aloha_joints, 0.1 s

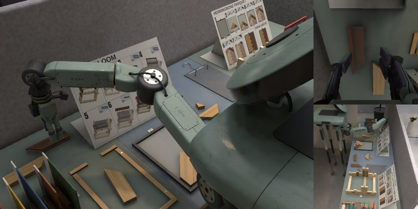R joints 15 108 -94 65 -72 94 143, 822 196 899, -1 0 -100, -100 6 1, 63. Torso joints 585. Base. Camera -44 494 1677, 58 -54 -62, -68 -73 0
[0.264, 1.877, -1.640, 1.131, -1.253, 1.645, 2.495, 0.52, 0.585, 0.000, 0.000, 0.000]

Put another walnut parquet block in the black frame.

[0.211, 1.862, -1.660, 1.016, -1.276, 1.646, 2.431, 0.52, 0.585, 0.000, 0.000, 0.000]
